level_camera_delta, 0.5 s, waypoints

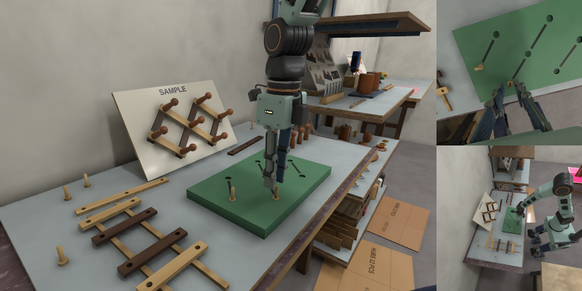R 126 262 496, 0 100 0, 66 0 75, 28. Base. Camera 1073, 0 36 93, 100 0 0

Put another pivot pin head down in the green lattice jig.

R410460460500500500500
